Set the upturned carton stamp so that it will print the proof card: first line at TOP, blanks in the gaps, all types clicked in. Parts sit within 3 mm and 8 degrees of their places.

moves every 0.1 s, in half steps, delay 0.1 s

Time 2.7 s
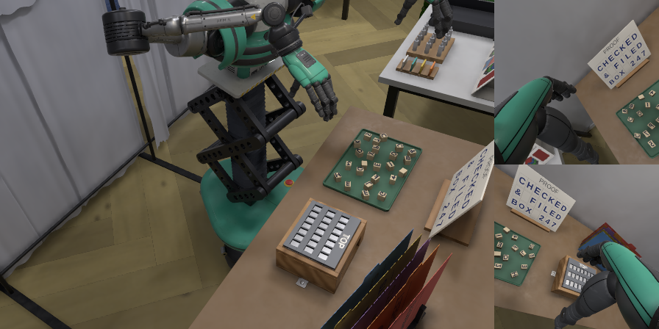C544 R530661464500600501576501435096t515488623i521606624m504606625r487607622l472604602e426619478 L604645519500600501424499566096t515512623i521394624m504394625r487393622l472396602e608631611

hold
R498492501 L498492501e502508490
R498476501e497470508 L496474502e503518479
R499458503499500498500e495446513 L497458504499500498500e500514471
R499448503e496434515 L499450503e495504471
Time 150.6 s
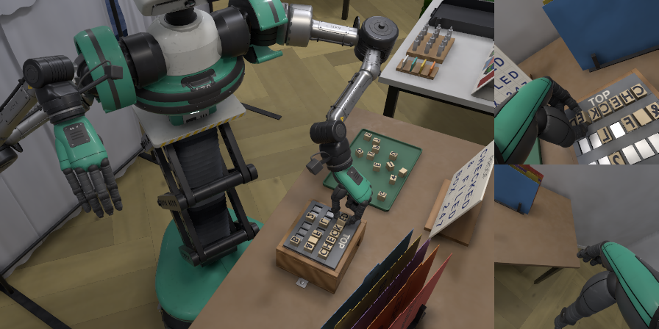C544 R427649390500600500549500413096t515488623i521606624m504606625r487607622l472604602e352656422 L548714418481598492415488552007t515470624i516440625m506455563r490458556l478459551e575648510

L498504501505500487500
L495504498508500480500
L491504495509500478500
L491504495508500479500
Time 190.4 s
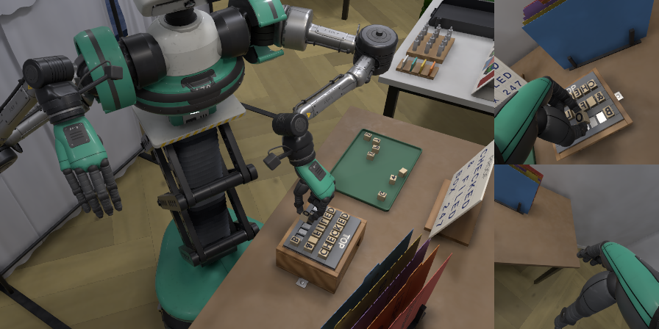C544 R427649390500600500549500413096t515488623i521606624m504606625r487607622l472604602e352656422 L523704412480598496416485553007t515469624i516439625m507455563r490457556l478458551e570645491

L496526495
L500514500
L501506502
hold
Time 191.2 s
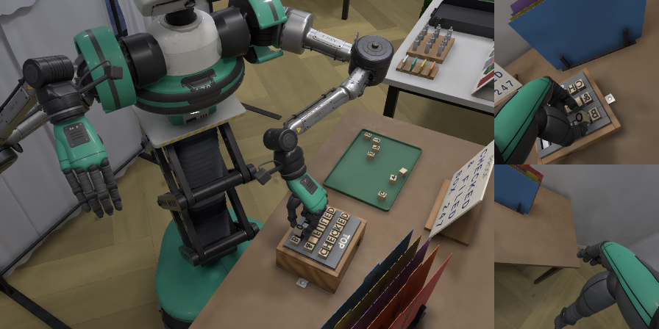C544 R427649390500600500549500413096t515488623i521606624m504606625r487607622l472604602e352657422 L521711410482598493416488553007t515469624i516439625m507455563r490457556l478458551e567649488

L500514500
L501510502
L503506501
L504504500499500498500
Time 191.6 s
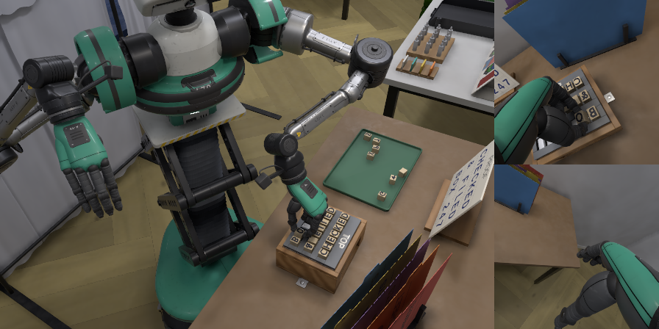C544 R427649390500600500549500413096t515488623i521606624m504606625r487607622l472604602e352657422 L521714410482598493416488553007t515469624i516439625m507455563r490457556l478458551e567650488

L504502500501500493500e499492494
L500502500505500487500e489490477
L495504498508500479500
L492504497508500476500
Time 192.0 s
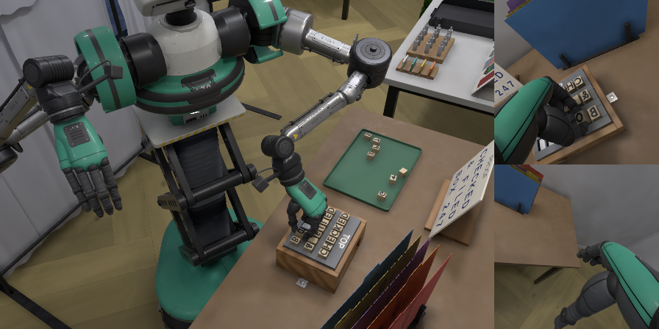C544 R427649390500600500549500413096t515488623i521606624m504606625r487607622l472604602e352657422 L522715410488599495415492553007t515469624i516440625m507455563r490457556l478458551e566649486

L492504497508500479500
hold
L499500498503500496500
L500500500
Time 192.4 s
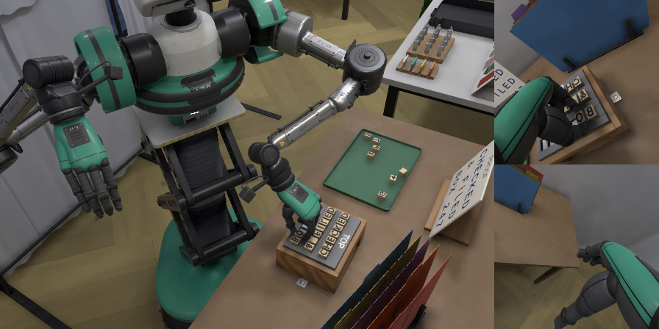C544 R427649390500600500549500413096t515488623i521606624m504606625r487607622l472604602e352657422 L521716409500600500415500552007t515469624i516440625m507455563r490457556l478458551e562649479

hold
Lt501489497i501509497
Lt500496499i500503499
L500502500t500501500i500499500
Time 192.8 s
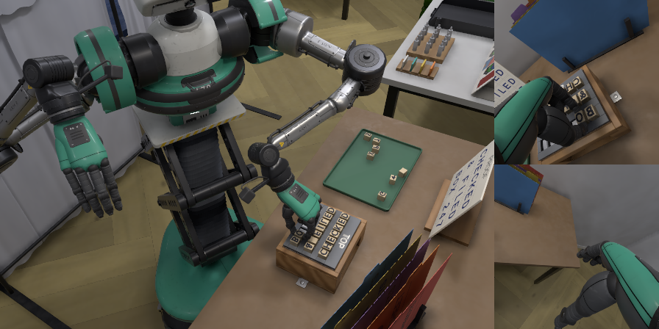C544 R427649390500600500549500413096t515488623i521606624m504606625r487607622l472604602e352657422 L521716409500600500415500552007t515469624i515439625m507455563r490457556l478458551e562649479

Li500499500
L499502503t500502500i500498500
L499500503t500502500i500497500
L498498501t500504500i499495500
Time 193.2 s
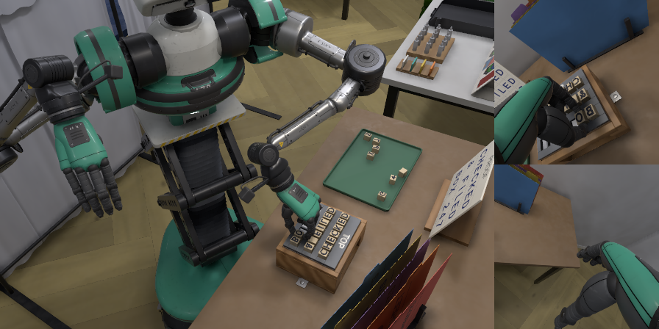C544 R427649390500600500549500413096t515488623i521606624m504606625r487607622l472604602e352657422 L521716410500600500415500552010t515472624i516438625m507455563r490457556l478458551e562650479

L498490501t500503500
L500482500t500501500i499495500
L501476502503500505500i500497500
L497474504506500513500m500501503r500501502l500501502
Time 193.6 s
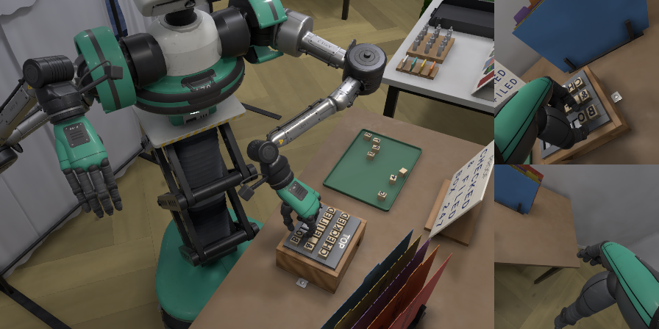C544 R427649390500600500549500413096t515488623i521606624m504606625r487607622l472604602e352657422 L520713410500600500415500552015t515474624i515433625m507455563r490457556l478458551e562649479

L485482511507500514500m500501507r500501504l500501503
L479494517505500511500m500502507r500503505l501502506
L485506514r500501506l501501503
L494514505m500501503l501502504
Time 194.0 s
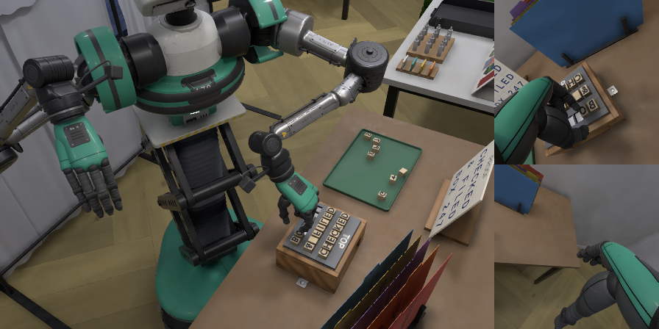C544 R427649390500600500549500413096t515488623i521606624m504606625r487607622l472604602e352657422 L517711412491600504415490552015t515474624i515432625m507457570r490460561l478460555e563648480

L500518500m500500502r500499503l501501503e496502497
L500520500503500501500m500500502r500500502e499500498
L498520501i500499501m500499502r500500502l500500502
hold
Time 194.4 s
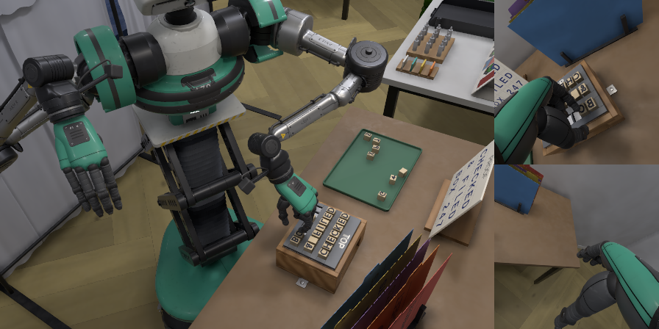C544 R427649390500600500549500413096t515488623i521606624m504606625r487607622l472604602e352656422 L517712412492600504415491552013t515474624i515434624m507458572r490460565l479461558e563648480

Li500498502
L497518504i500497502m499499501
Lt500498500i500499501m499499501
L497512504t500496499i500501500
L499504503t501491498i501506499m500500498r500500498l500500498
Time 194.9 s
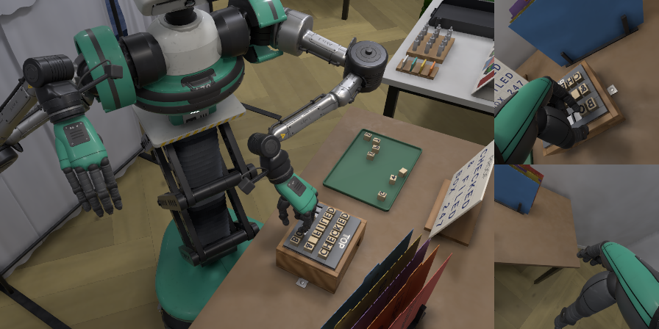C544 R427649390500600500549500413096t515488623i521606624m504606625r487607622l472604602e352657422 L517712412492600504415492552013t515473624i515434625m506456574r490459566l479461559e563648480

L508480507504504503500t501490498i502509498m500500497r500500497l501500497
L525454515501508502500m500500497
L562448528500518500500t499506501i499495501m500500502r500500502l500500502
L595464545499528498500t499508502m500500502r500500502l500500502e558468612
